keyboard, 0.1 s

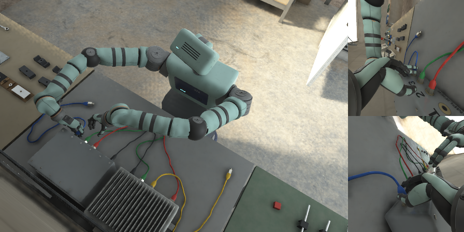R -358 1085 560, -1 98 -19, 96 -5 -28, 11, tips 20 32 102, 26 57 106, 8 55 106. L -251 999 532, -34 87 -35, 71 0 -70, 34, tips 13 -16 104, 20 -62 105, 5 -63 105. Base. Camera 1141, 7 85 53, 100 -9 0

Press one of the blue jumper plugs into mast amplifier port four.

R> d3 f1 w3 e2 x11 L> s1
